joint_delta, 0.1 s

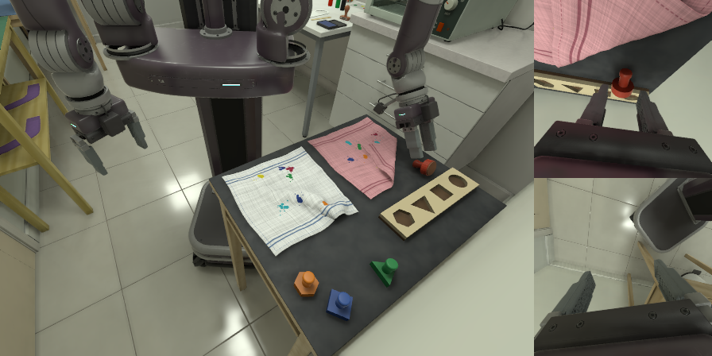R joints -6 12 33 128 0 6 -54, 299 -164 872, 1 0 -100, -87 50 -1, 94. L joints 88 26 46 102 -59 -37 8, 189 564 837, 52 37 -77, -58 82 0, 46. Torso joints 694. Base. Camera 693 180 1256, -67 -2 -74, -6 100 2

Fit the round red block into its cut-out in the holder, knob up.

L486545520453537491472500 B500500500
